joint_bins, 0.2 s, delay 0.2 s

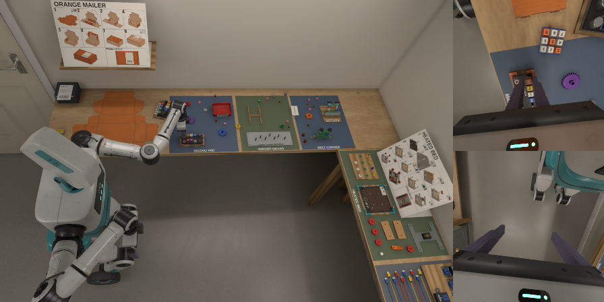R joints -11 136 44 121 -38 86 -128, 303 -217 1064, 0 0 -100, 0 100 0, 128. L joints 87 -16 85 83 -83 -92 -67, 514 438 849, 8 0 -100, 2 100 0, 23. Torso joints 277. Base. Camera 511 -583 2394, 13 50 -86, 99 -10 10

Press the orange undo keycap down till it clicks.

128 128 128 128 128 128 128 255 128 130 127 124 126 126 130 45 128 128 128 128
